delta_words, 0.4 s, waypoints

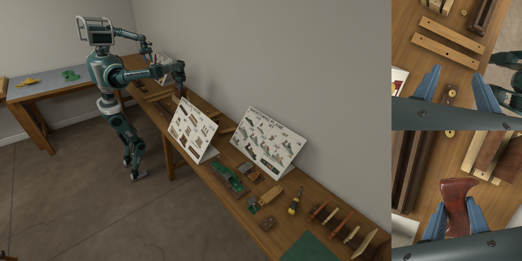R -127 767 1465, -4 100 5, 34 -3 94, 31. L -435 654 1770, 26 88 -40, -70 -11 -70, 50. Base. Camera 1826, 0 65 76, 100 0 0

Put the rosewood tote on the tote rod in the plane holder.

R left 95 down 6 away 43 tipaway 11 cw 11 tipleft 10 close 30 L right 15 down 33 near 67 tipnear 20 ccw 31 tipleft 12 B500500500
